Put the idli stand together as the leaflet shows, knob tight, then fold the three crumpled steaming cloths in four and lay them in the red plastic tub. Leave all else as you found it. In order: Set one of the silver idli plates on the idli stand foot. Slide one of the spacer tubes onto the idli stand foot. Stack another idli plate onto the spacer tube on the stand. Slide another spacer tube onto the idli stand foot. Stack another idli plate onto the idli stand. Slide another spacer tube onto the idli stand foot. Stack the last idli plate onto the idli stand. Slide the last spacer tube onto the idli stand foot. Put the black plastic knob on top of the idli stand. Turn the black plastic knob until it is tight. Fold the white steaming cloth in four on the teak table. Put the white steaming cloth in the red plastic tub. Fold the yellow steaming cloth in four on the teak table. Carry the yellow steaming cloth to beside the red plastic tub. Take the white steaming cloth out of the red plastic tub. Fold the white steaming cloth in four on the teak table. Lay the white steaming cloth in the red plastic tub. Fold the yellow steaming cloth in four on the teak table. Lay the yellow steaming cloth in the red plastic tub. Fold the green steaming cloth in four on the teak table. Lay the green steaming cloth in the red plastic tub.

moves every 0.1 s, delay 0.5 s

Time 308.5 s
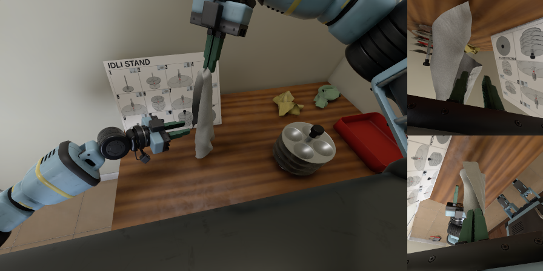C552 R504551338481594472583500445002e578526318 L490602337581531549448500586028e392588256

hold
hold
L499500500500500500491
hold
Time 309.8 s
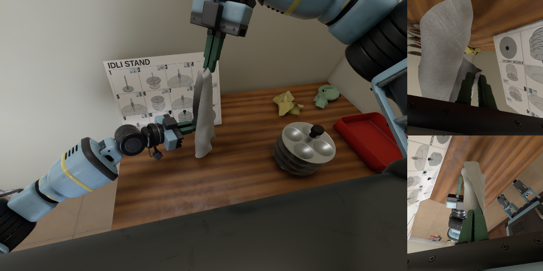C552 R504551338481594472583500445002e578526318 L496604340581531549448500585009e396589259

hold
hold
hold
hold
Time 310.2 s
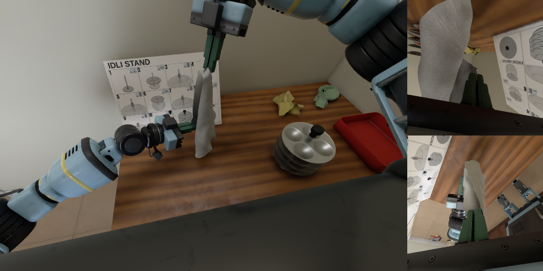C552 R504551338481594472583500445002e578526318 L496604340581531549448500585002e396589259

hold
hold
hold
hold
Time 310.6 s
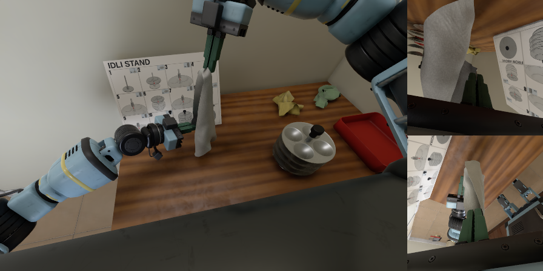C552 R504551338481594472583500445002e578526318 L496604340581531549448500585002e396589259

hold
hold
hold
hold
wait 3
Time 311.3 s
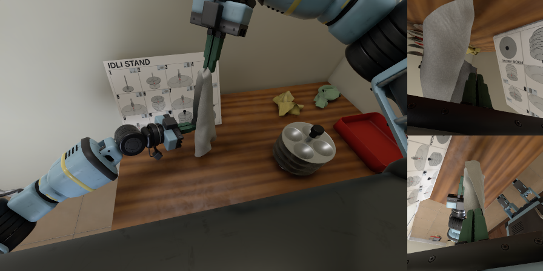C552 R504551338481594472583500445002e578526318 L496604340581531550448500585002e396589259

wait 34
R501502500 L495496498498501503500
R501503499 L490492496496502506500
R501505499500501500500 L486488494495503509500
R501507499500502499500 L484487493495505512500
R502508499 L482485493494505513500
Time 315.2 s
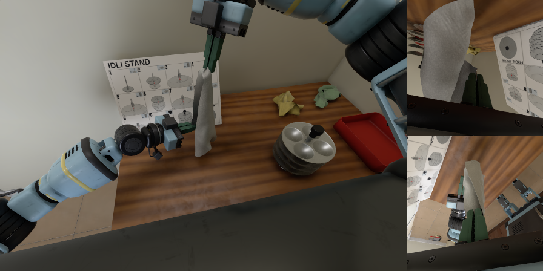C552 R504551338481594472583500445002e578526318 L496604340581531550448500585002e396589259

R502509499499501500500 L481485493493505513500
R502510499499502500500 L481485493493506513500
R502511499500502500500 L481485492493506514500
R502511499500502500500 L481486493493505514500e494471510
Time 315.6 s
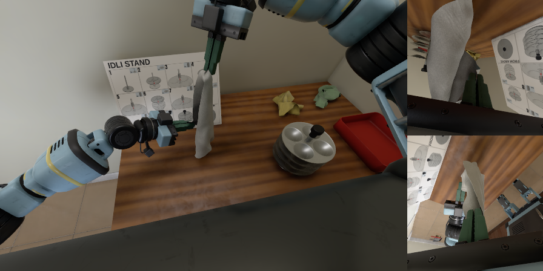C552 R504554338481594472582500443002e579527318 L490599338579544543452499588002e391582262

R502512499500502500500 L482486493494505514500
R502513499500502500500 L481485493495505514500
R502514499500503500500 L481485493495505515500
R501514499500503500500e506504499 L482486494495505515500
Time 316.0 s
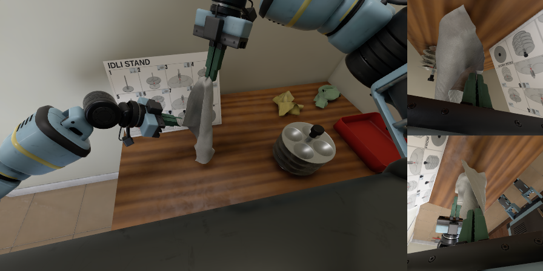C552 R505558338480594472581499441002e581530318 L482593334570564531460499592002e387570266

R501516499500503500500 L482486494495505514500
R502516499500503500500 L482486494496505514500
R502517499500503500500 L482487494496505515500
R501515499500502500500 L484488494496504513500
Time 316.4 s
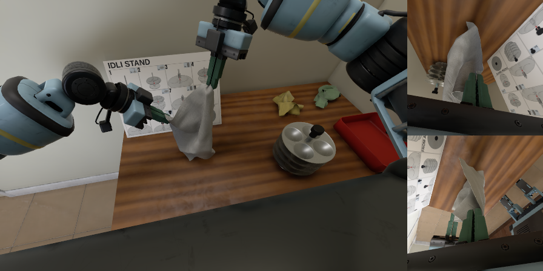C552 R506564337479594473579499438002e584533317 L473586331557580521467499594002e386559270

R501514499500502500500 L487490495496504511500
R501511500500502500500 L490492497497503509500
R501509500 L492494498498502507500
R500505500500501500500
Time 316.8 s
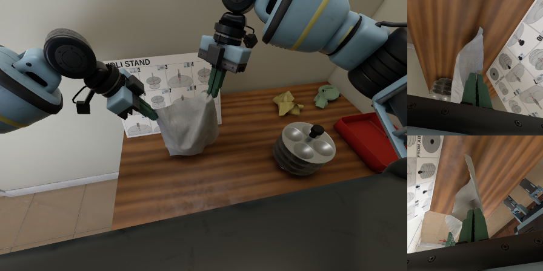C552 R507571337478594474576499435002e586536317 L465580329539591511475499597002e388549273

R500501500
L500500500
hold
hold
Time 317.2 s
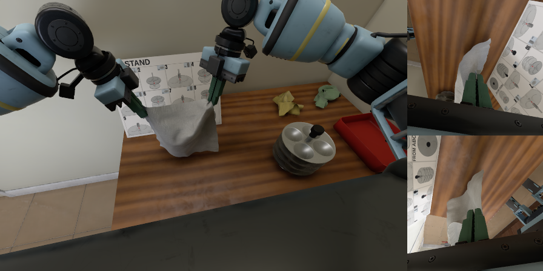C552 R507576337477594474574499433002e588539317 L460576327526596505479500598002e389543275

hold
hold
hold
hold
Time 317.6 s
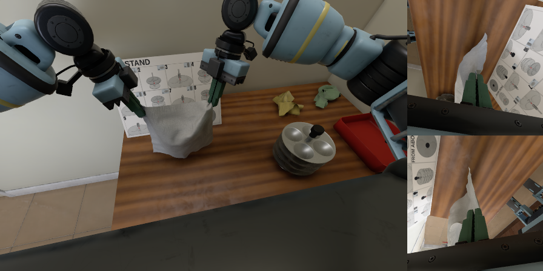C552 R507576337477594474574499432002e588539317 L460576327526596505479500598002e389543275

hold
hold
hold
hold
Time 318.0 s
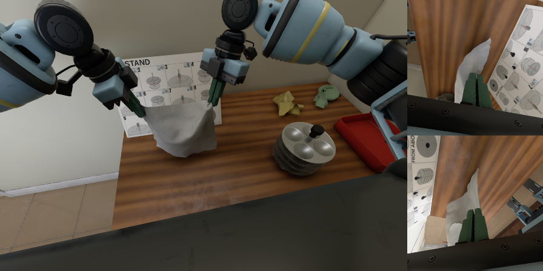C552 R507576337477594474574499433002e588539317 L460576327526596505479500598002e389543275

hold
hold
hold
hold
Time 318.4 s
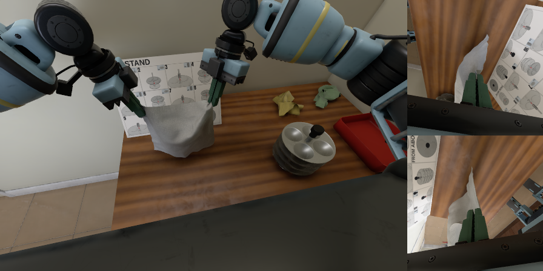C552 R507576337477594474574499433002e588539317 L460576327526596505479500598002e389543275

hold
hold
hold
hold
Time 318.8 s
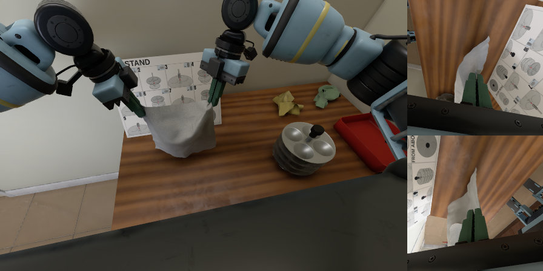C552 R507576337477594474574499433002e588539317 L460576327526596505479500598002e389543275

hold
hold
hold
hold
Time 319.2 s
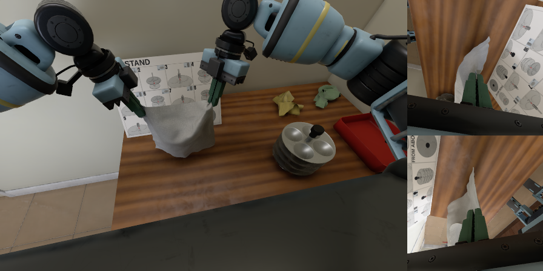C552 R507576337477594474574499433002e588539317 L460576327526596505479500598002e389543275

R502501506 L495501505500501501500
R503503511 L491503509
R503506509501500501500 L493506506
R502510503 L495510500
R502514493 L499514493
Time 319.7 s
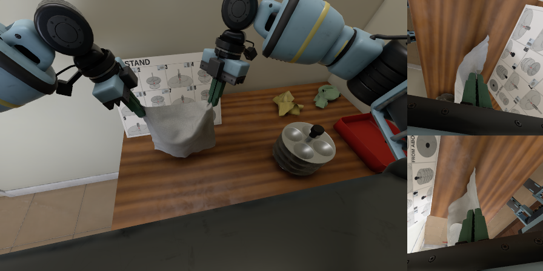C552 R507576337477594474574499433002e588539317 L460576327526596505479500598002e389543275

R503518486e509506497 L502518487e493506494
R503518485 L503518485
R503516485 L503516485
R503516484 L503515484
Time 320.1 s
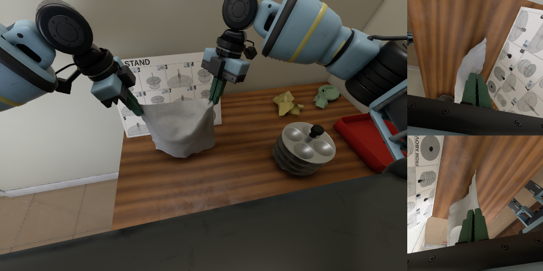C552 R508578340477594475574501433002e588541316 L457578329525597505480500598002e389544275

R504515483 L503515483
R504513482 L504514483
R504513482 L504514482
R503513482 L503513482
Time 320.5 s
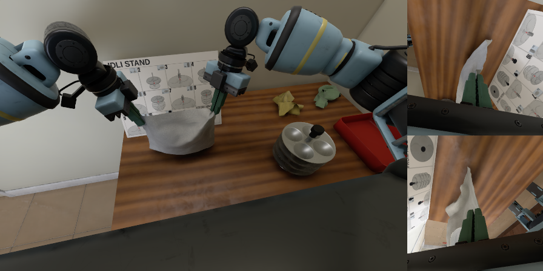C552 R509586334476594475574501433002e593544315 L458586324525597505480500598002e386548272

R503513482 L503513482
R503513482 L503512483
R504513482e507503496 L504513482
R504513482 L504513482
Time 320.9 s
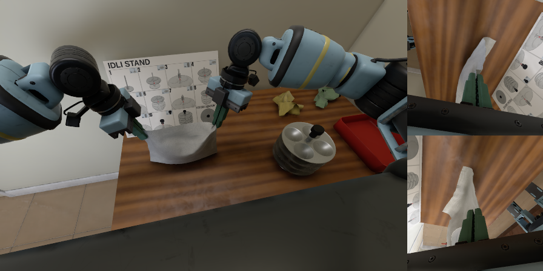C552 R511592327476594476574501432002e597548313 L459592316525597505480500598002e383551269

R504512482499500500500 L503512482
R504512482 L503512482
R504511482 L504512482
R503511481 L504511481
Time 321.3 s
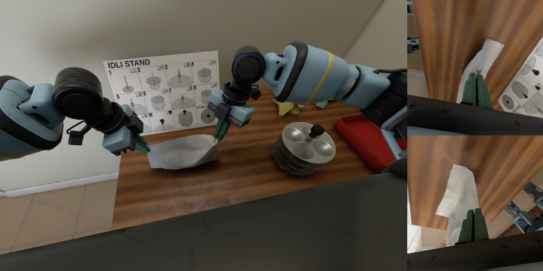C552 R512598319476594475574501433002e601550311 L461598308525597505480500598002e381555266

R504511481 L504511480e497503495
R504510480 L503510480
R504509481 L504509481
R504508482 L504508482
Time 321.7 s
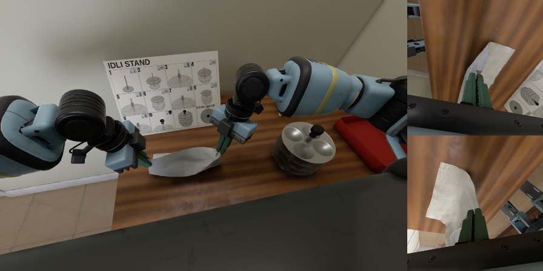C552 R514603311477594475574500432002e604553309 L463603300525597505480500598002e380558263

R503506484 L503506485
R502504488 L502505488
R502503491 L501504491
R501502495 L501502495
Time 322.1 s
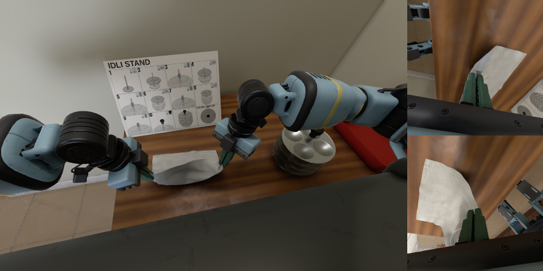C552 R516608302476594475574500432002e606556307 L464608292525597505480500598002e379560261

hold
L500500500
hold
hold
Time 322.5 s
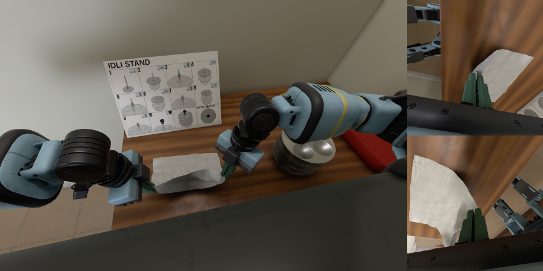C552 R517610296476594475574500432002e608557306 L466611286525597505480500598002e378562260

hold
hold
hold
hold
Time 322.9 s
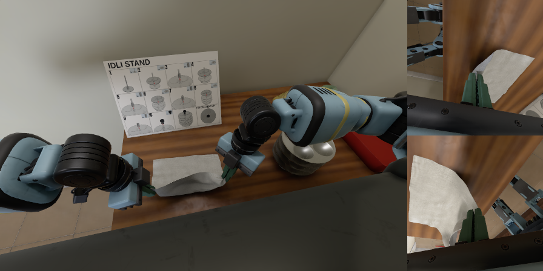C552 R517611295476594475574500432002e608557306 L466611285525597505480500598002e378562260

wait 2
Re499492503
Re498483505
Re498479505
Re497479504
Re497479504
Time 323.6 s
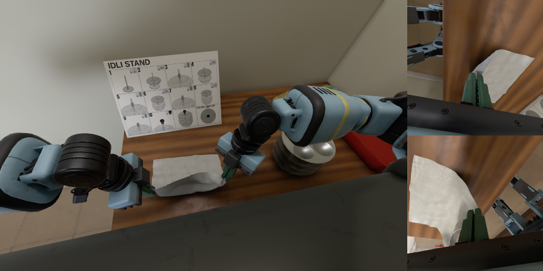C552 R517611295476594475574500432002e608557306 L466611285525597505480500598002e378562260

Re496478504
hold
Re499493501
hold
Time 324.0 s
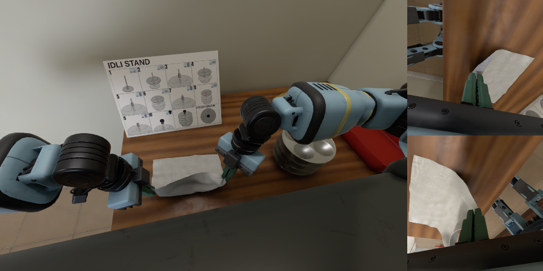C552 R518611295477594475574500433002e607549308 L466610285525597505480500598002e378562260

hold
hold
R500500504 L498500505499501500500
R500500508500499500500 L497500510497502499500
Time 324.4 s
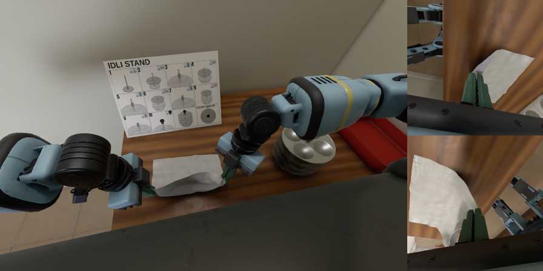C552 R518611295477594475574500433002e606543309 L466611285525597505480500598002e378562260

R500500512 L496501513496502499500
R500501514500499500500 L494502516495502499500
R500501515501499500500 L494503518494503499500
R500501516501499500500 L494503518494503499500
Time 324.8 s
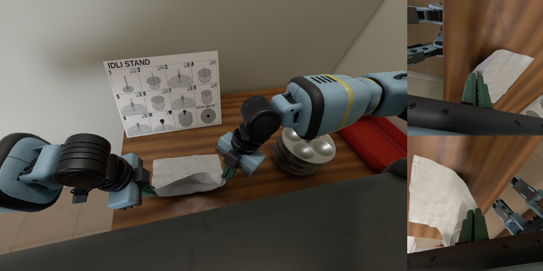C552 R518611295477594475574500433002e606542309 L466611285525597505480500598002e378562260

R500501517500499499500 L495504518494503499500
R499501517500498499500 L495505518494503499500
R499503516 L495506517494503499500
R499505516 L495507516494503499500
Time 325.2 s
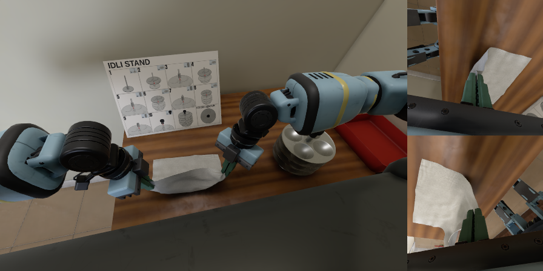C552 R518611301477594474575500434002e606543309 L463611291527596497483507598002e379561261

R499508517500499500500e494501503 L495508516493503499500
R498511518 L496510516493503499500
R498513517501499500500 L496512516493503499500
R499515516501498500500 L496512516493503499500
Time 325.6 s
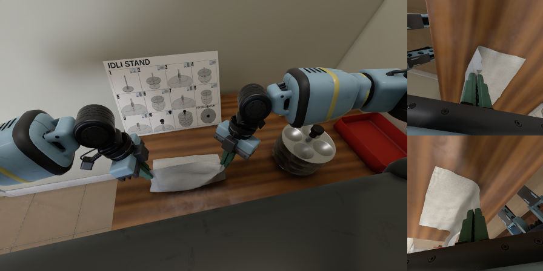C552 R517611308478594474576500436002e604543310 L461613299528595487489517598002e382562264

R499515516 L496512515494503500500e514501512
R498515514 L497513513494502500500
R498515513500500500500 L497513513495502499500
R499516513 L497514512495502499500
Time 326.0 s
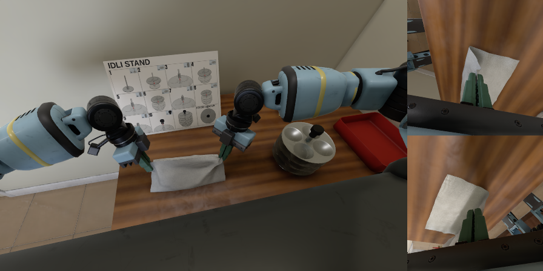C552 R516616316479594474577500436002e601545312 L459617306529593475494528596002e387564269

R499517512 L497515511495501500500
R499517511 L498515511495501500500
R499517509 L499515509496501500500
R499515508e493505502 L499513508497501500500
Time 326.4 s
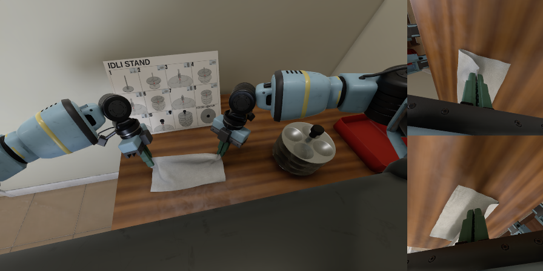C552 R516622322479594474578500438002e597549313 L457623313529589465498537593002e394566273

R500512506 L498510506497501500500
R500508505 L499507504
R500505502 L500504502
L500501501500500500500
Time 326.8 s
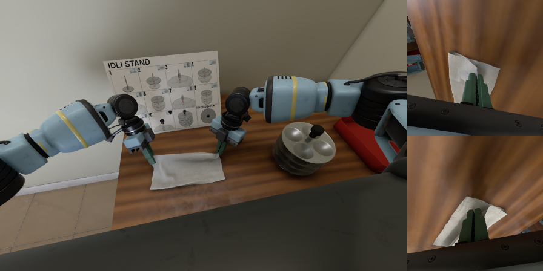C552 R515630327479594473578500438002e594553313 L456629318529586457500545589002e401569277

L500500500
hold
R500500500500500500520 L500500500500500500520
hold
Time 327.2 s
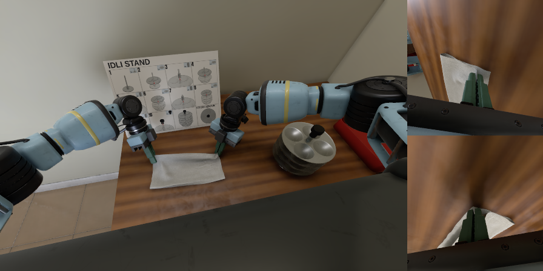C552 R515634329479594473578500438002e592555314 L456634320528584454502548588002e405570279

hold
hold
hold
hold
hold
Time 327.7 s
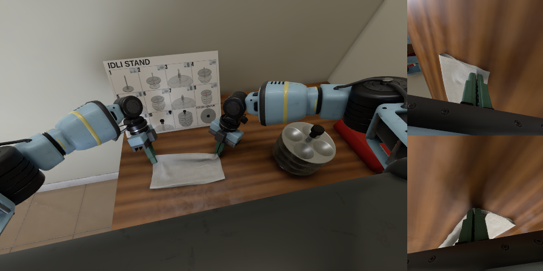C552 R515634329479594474578500438012e592555314 L456634320528584454502548588013e405570279

R502492502 L497492504
R503485504500500500504 L495484509500500500504
R504481506 L494480510
R505480505 L495481507500498500508
R506481504500502500500 L496483505502492502500
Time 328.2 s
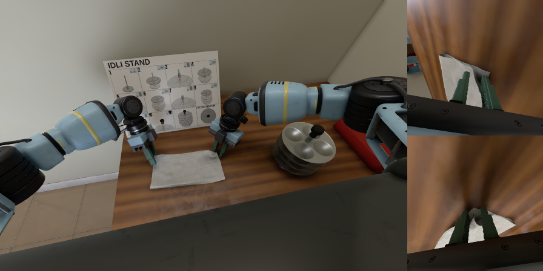C552 R515634329479594474578500438022e592555314 L456634320528584454502548588022e405570279

R506485503500504500504 L497487502504486504503e482491493
R506487502499505500500 L498491500504484504500e479492490
R505487502500505500500 L498491499504484504503
R506488501500505500500 L497493498504484505500
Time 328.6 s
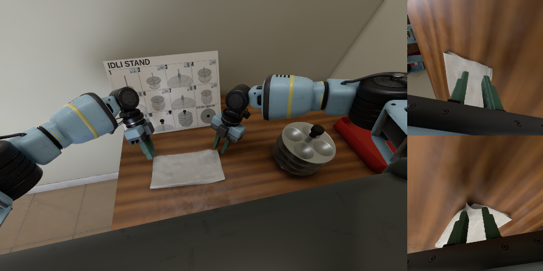C552 R516627332479594474578500438026e595551314 L454626323529584454501548588030e405566280

R506488501500505501504e509491497 L497492498505484504504
R506490500500505500500 L498494496505484504500
R506491499500505500500 L498494494504484504503
R506492498499505500500 L498495492504483504500
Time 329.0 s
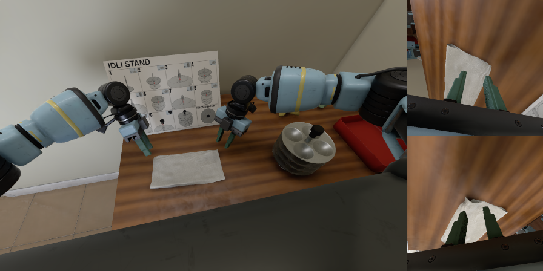C552 R519621333477594475574500432030e599548312 L453621324532588466477542588036e396563276

R506493498499505500504 L498496490504483504503
R506494496500505500500 L498497486504484504500
R506495495500505500500 L499498484504485505503
R505497494500504500500 L500498484504486504500e488494488
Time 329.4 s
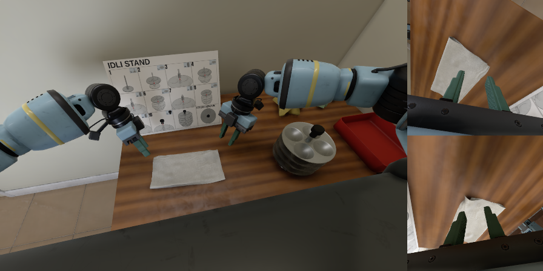C552 R522616333475594477568500427034e603545311 L452618322532593481453533582043e388561271

R505498494500504500500 L500499484504487503500
R504499495500503500500 L500500486502490503500
R503500497500502500503 L501500489501493502500
R502500498
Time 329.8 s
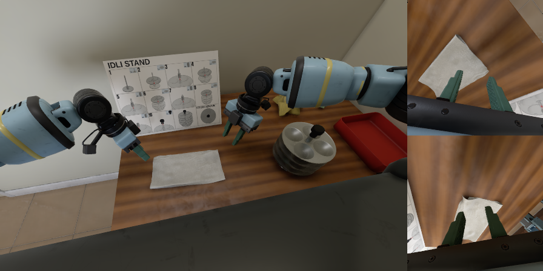C552 R524613331473594479562500422038e607543309 L451616316529596495432524570049e381560264

L500500498
L500500499500500500500
hold
hold
